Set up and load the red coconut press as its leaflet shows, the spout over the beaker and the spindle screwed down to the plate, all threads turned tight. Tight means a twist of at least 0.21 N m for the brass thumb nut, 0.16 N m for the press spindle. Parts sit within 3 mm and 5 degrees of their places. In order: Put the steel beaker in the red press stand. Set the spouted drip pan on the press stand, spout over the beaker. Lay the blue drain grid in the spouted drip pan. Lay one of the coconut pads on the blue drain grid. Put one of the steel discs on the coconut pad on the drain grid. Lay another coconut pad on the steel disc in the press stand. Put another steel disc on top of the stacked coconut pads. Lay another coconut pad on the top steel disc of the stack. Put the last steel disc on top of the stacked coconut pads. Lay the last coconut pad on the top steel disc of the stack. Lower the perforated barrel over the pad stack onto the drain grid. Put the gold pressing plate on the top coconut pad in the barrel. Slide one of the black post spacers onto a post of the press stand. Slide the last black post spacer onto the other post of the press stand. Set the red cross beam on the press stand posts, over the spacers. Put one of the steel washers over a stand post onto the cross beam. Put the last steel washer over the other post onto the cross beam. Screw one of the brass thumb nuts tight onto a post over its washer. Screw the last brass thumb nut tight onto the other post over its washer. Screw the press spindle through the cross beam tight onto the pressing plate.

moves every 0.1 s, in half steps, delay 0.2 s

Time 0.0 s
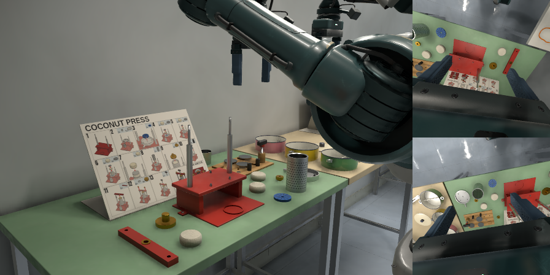C513 R590511528500600499433500426110e663467513 L530520480500600501432500427110e502477411

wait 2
R504500502500504500500
R510500506500508502500
R516498511500512502500
R521498515500516502500e520504493
R525500519500522504500e524504489
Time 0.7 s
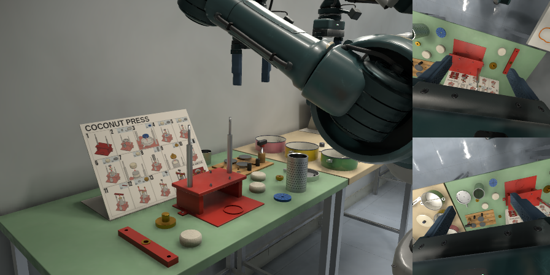C513 R591511529499600499430499429110e664467513 L530520480500600501432501427110e502477411

R531502519500526506500e530510491
R537502522500530506500e534516491
R541504524500534506500e536520492
R543508524498538506500e538524492
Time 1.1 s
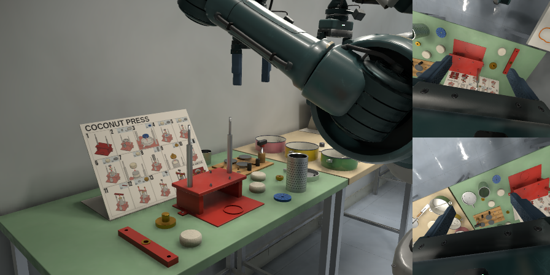C513 R597511533496600500419496442110e669469512 L530519480500600501432501427110e502476411

R545512524496540508500e540528490
R547516524494542508500e542532490
R547522522492544508500e542538492
R543526520490544510500e540544496
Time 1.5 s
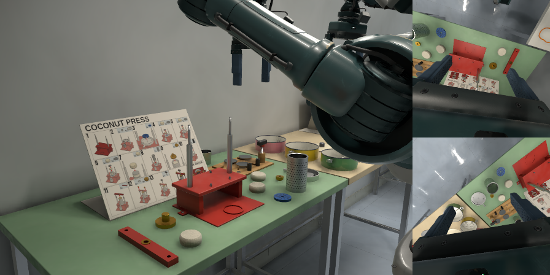C513 R606513538490600499406490467110e678474510 L530520480500600501432501427110e502477411

R537532516488544509500e538550498
R531538513486544509500
R524544509482542507500
R516546507480540507500e520556507
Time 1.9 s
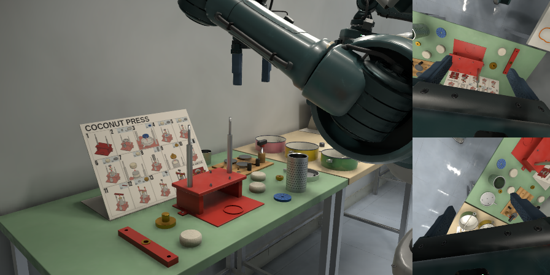C513 R615519542482598495402482501110e687484508 L530519480500600501432501427110e502477410

R506548502480540505500e515564513
R494550498480536505500e507562516
R484550495480534503500e499560520
R474546493480532501500e493560524
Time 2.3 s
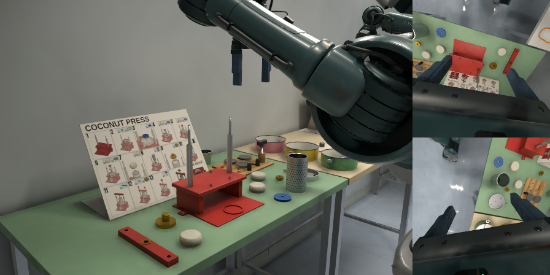C513 R618529543474596487408480533110e692496510 L530519480500600501432501427110e502477411

R466544489480528497500e483554529
R459540486480524495500e475544533
R453536482482522493500e471538533
R451528482486520493500
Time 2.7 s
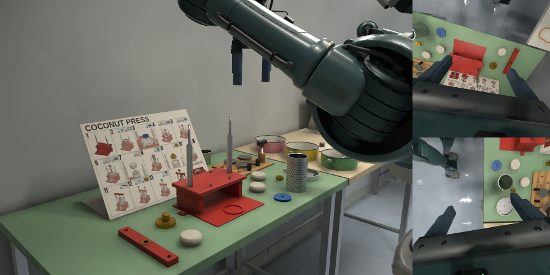C513 R612539541471593479418486555110e690509515 L530520480500600501432500427110e502476411

R449524480490518492500e463526532
R449520480493518488500e459514532 Le500496500
R451516480495516486500e457504530 Le502498500
R449510480499518484500e451496532 Le502502500
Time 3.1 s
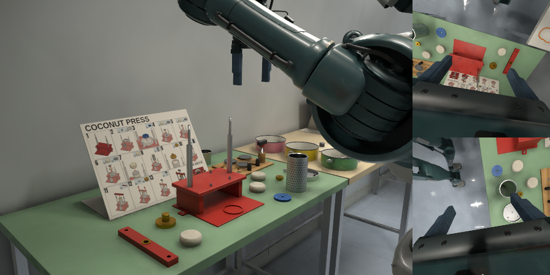C513 R601545537473593474426497567110e683516522 L530519480500600501432500427110e502476411

R451506480501516482500e451488530 Le500502500
R461504484503514484500e457484522
R469502487507514484500e461480518
R472500489509516484500e465474515
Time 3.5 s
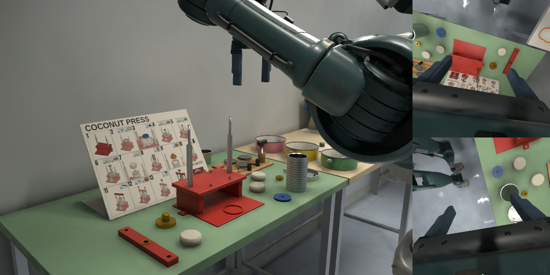C513 R592547533481595476435506575110e673515528 L530520480500600501432500427110e502476410

R476496493511516486500e465472513
R480494495510514488500e472470509
R484496497512514489500e474470507
R488496499512514489500e476470505
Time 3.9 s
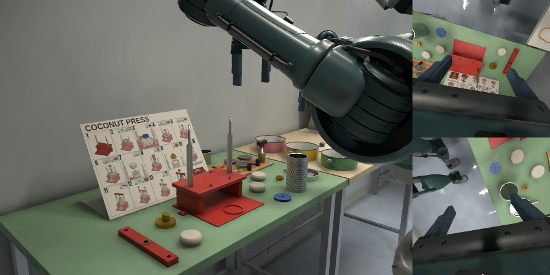C513 R586547531489598484444508583110e665510531 L530520480500600501432500427110e502477410

R492494502510512490500e480474503
R494494502510510492500e484476501
R496496502510510494500
R498496502508508494500e488482499
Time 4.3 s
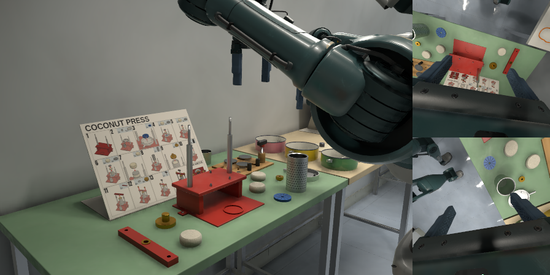C513 R584546531496600493453505588110e660504533 L530519480500600501432500427110e502476410

R498496504506506494500
R498496504504506498500
R500498502
R500498500502500500500
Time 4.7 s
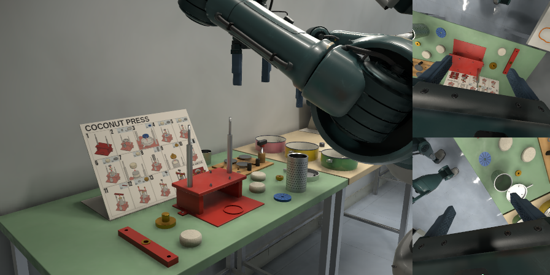C513 R583545532500600499458501591110e658500533 L530520480500600501432500427110e502477410

hold
hold
hold
hold
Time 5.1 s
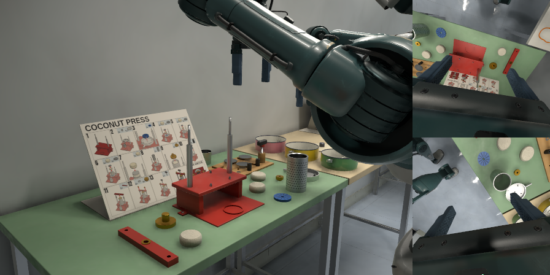C513 R583545532500600500459500591110e657500533 L530519480500600501432500427110e502477410

B504497504
B512491511
B520484520
B528478527
B534473533
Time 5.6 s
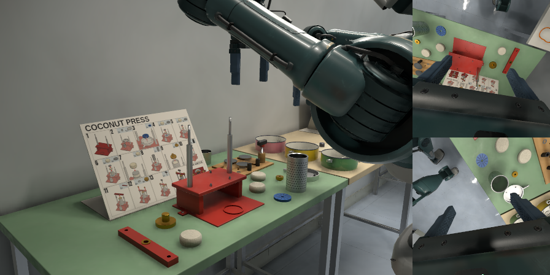C513 R580544534500600500457500590110e655500536 L528519482500600501434501425110e501477412

B539470538
B541468541
B544467542
B543467541
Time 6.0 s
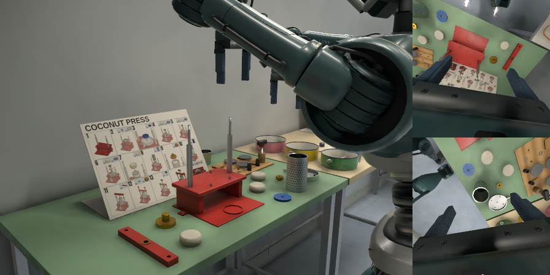C513 R564545550500600500448500585110e640500557 L518519492500600501442500419110e498477419

B540470539
B536472536
B531476531
B524482523
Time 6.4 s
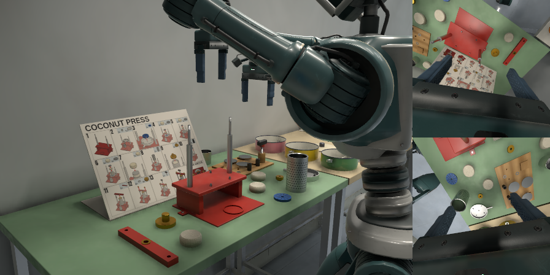C513 R542545566500600500438500579110e617500583 L503520503500600501452500412110e493477428

B516488516
B507494508
hold
hold
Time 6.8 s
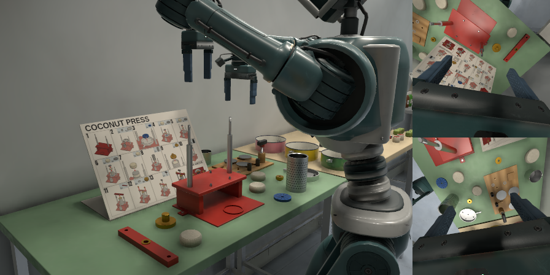C513 R530545574500600499433501574110e601500597 L495520508500600500458500409110e490477433

hold
hold
hold
hold
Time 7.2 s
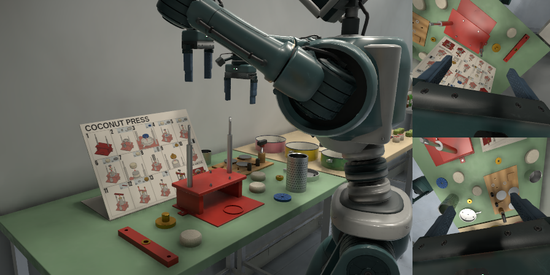C513 R530545573500600500433500574110e601500597 L496519508500600501458500409110e490477433

R493504512 L500516494
R485512527500502500500 L499536488
R472530547498518502500 L495566476
R461548562496536504492 L494592462500502500494
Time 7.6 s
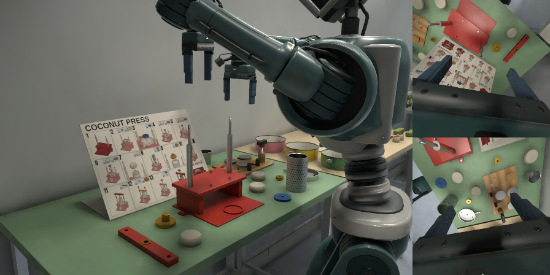C513 R529545575500600500433500575110e601500597 L496522507500600501458500409110e489477433

R457562570496556508500 L494608450500504500500e472542451
R457566570495570512487 L494612444500504500487e474544447
R459564568495576514500 L494610442500504500500e476548447
R461564566497578514493 L495610438500506498492e480552447
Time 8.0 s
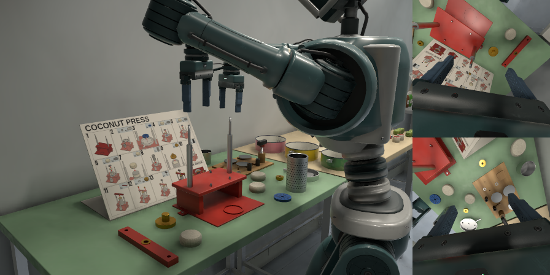C513 R521556588496600497459501591098e598503598 L494542499499600501456500410100e484484425

R461562562501576514500 L495608438500506498500e484552445
R461562562503578514492 L495608436500504500492e488552447
R461566564503578512500 L493608436500504500500e492552448
R461570568505576512494 L493608436500504500495e496552450
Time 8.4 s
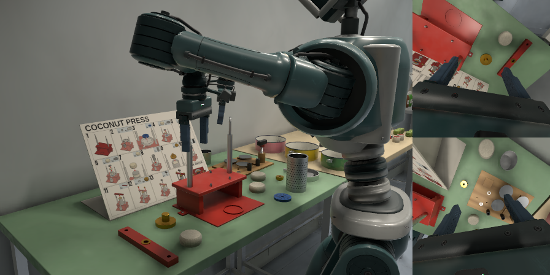C513 R513570602486599501515501599082e596508598 L493566485500600501453501412083e480495413

R459578574506570510500 L493610436500504500500e500552456
R459578574506556510500 L493606438500504500500
R463578569506534506500 L494604442
R468572557504514502500 L494596448
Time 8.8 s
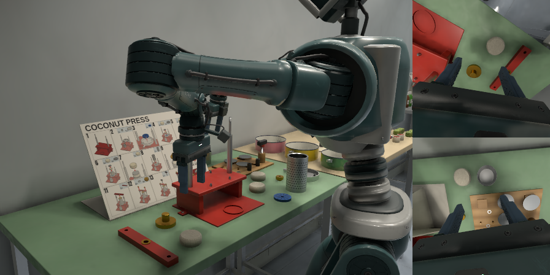C513 R504585617483598513563501578072e587512597 L491589472500600501450501413074e479507402

R478558535 L496572464
R489540516 L497548480
R496518502500500502500 L500522494
R498506500
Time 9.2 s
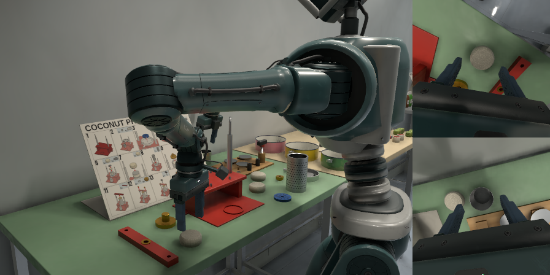C513 R499599627483597516571500571072e575520594 L490607462500600501450501414074e480517396

hold
hold
R500512498
R500526498
R500540500
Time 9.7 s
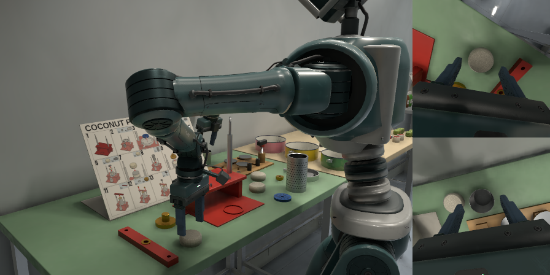C513 R498601628482597516571501570072e574522593 L490609462500600501450501414074e480518395

R500544500
R500542498
R500530498
R500516500
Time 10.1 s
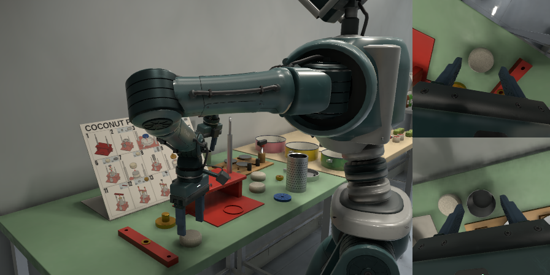C513 R499608627482597516571501570072e572526592 L490609462500600501450501414074e480518395

hold
hold
R500500500500500500478
hold
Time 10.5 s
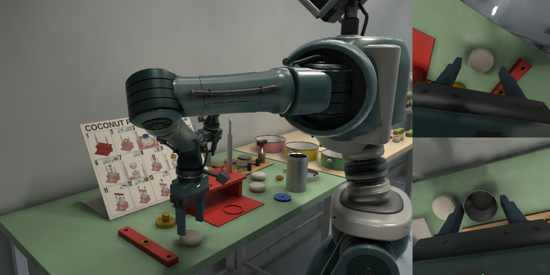C513 R499613627482597516571501570072e571528591 L490609462500600501450501414074e480518395

hold
hold
hold
hold
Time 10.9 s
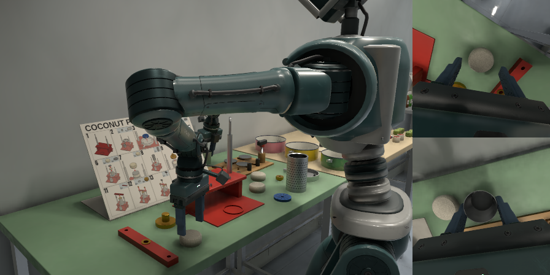C513 R499613627482597516571501570055e571528591 L490609462500600501450501414074e480518395

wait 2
R500484500
R500462498
R500430494e517456513
R505404488e529440515
R507386478
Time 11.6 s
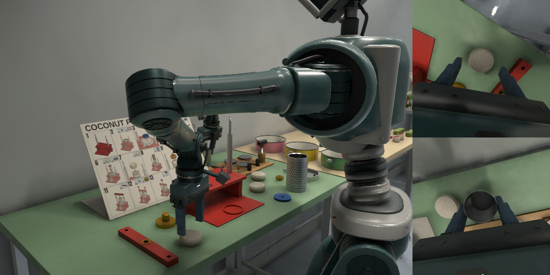C513 R499609627482597516571501570055e572526592 L490609462500600501450501414074e480518395

R511384468500498500500
R514384457500496500500
R516386445500494500500
R519392433
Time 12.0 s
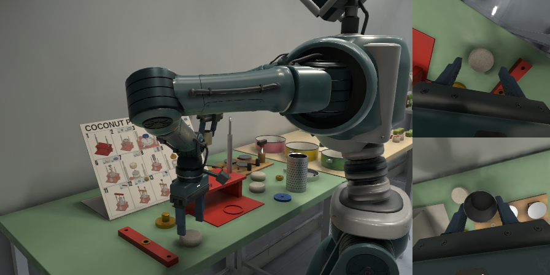C513 R500587623482597517570501571055e580514595 L490609462500600501450501414074e480518396

R521400427498496498500
R524408417498494498500e528460497
R524416409500492498500e526466497
R528424401500494500500e520472497
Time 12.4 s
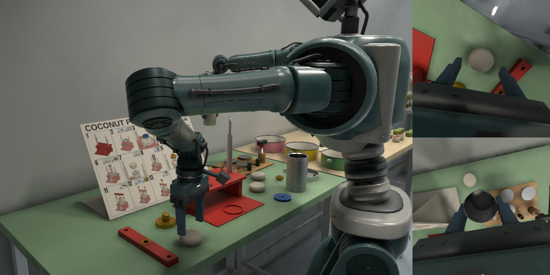C513 R504563609481597516568501573055e589505597 L490609462500600501450501414074e480518396

R528432395498494500500e512470495
R529442389498492498500
R529450387498492498500
R529460383498494500500
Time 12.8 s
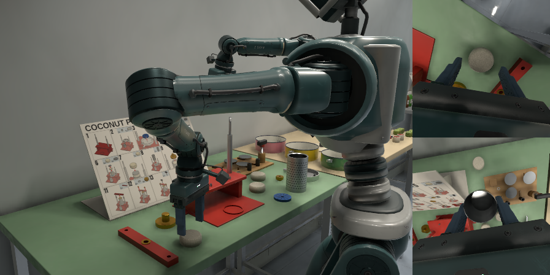C513 R510547589480597515564501577055e594498596 L490609462500600501450501414074e480518395

R529468377500494500500
R529480375500492500500
R529492373498492498500e459462478
R529506373498492498500e451460474
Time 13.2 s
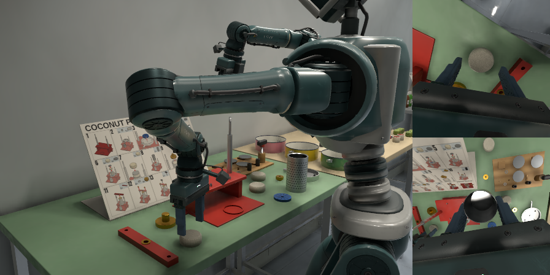C513 R516538565480597515560501580055e592492594 L490609462500600501450501414074e480518396

R527520375498494500500e439464467
R525538377498494500500e428470463
R521552385498494498500e416476454
R516570395498494498500e408486450
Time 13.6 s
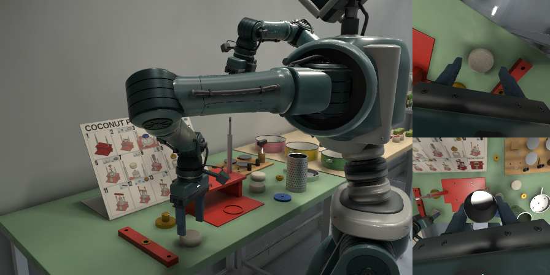C513 R523538538479597514556500583055e582484589 L490609462500600501450501414074e480518396

R512586406498494500500
R507600422498494500500
R503612436498494500500
R498620452
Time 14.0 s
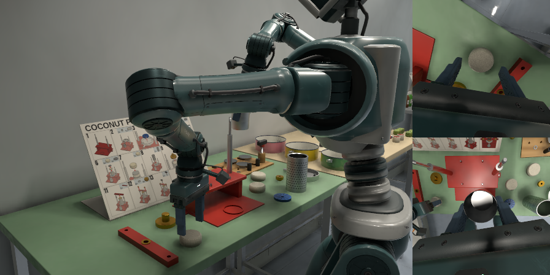C513 R527552516479597513553500585055e563481578 L490609462500600501450501414074e480518396

R493622468498498500500e430564459
R489624482
R486622493
R486614503
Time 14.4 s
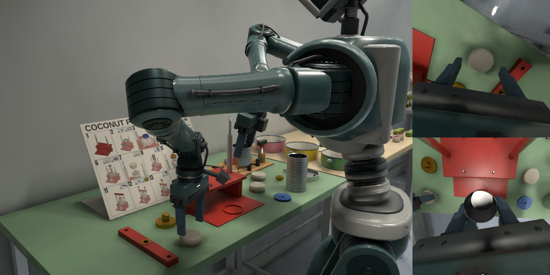C513 R526577506479597512551500586055e544492567 L490609462500600501450501414074e480518396

R484598507e482566493
R484570507e488544490
R484544505
R490518504
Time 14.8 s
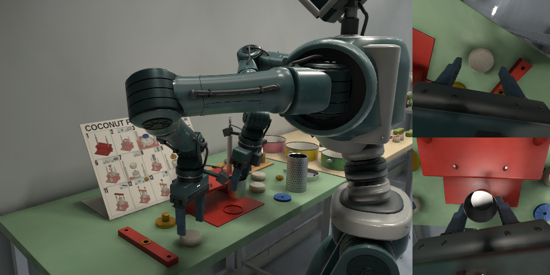C513 R523601506479597512551500586055e538509563 L490609462500600501450501414074e480518396

hold
hold
R500500500
hold
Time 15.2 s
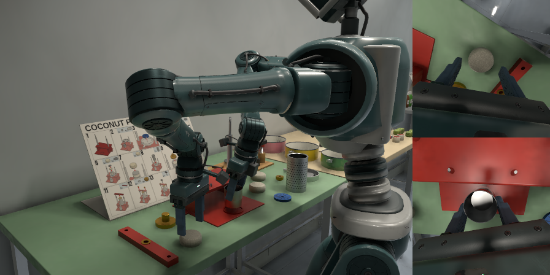C513 R521607507479597512551500586055e537513563 L490609462500600501450501414074e480518395

R500508500
R502516500
R502520500498500500500
R500518500
R500510500
